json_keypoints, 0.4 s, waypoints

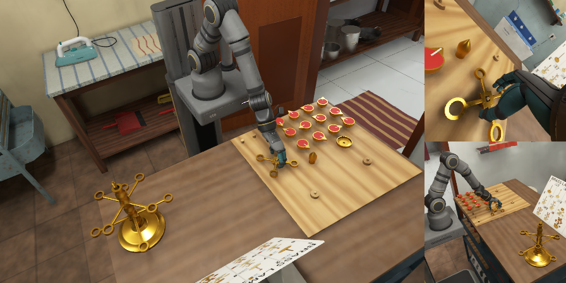R 479 59 41, 0 0 -100, 99 -12 0, 54, tips 13 6 105, 18 73 105, 3 73 105. Base. Camera 1013 -363 830, -66 24 -71, 44 89 -12
{"arm": {"points": [479.1, 58.3, 161.1, 442.4, 63.1, 41.1, 516.0, 54.1, 41.1], "thumb": [12.7, 6.1, 104.6], "index": [17.7, 72.6, 105.4], "middle": [3.1, 73.1, 105.3]}, "base": [0.0, 0.0, 0.000]}

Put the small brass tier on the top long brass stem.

{"arm": {"points": [479.8, 64.5, 148.6, 443.7, 69.3, 28.6, 516.1, 60.3, 28.6], "thumb": [12.7, 7.5, 104.6], "index": [17.7, 71.2, 105.4], "middle": [3.1, 71.6, 105.3]}, "base": [0.1, 0.0, 0.000]}
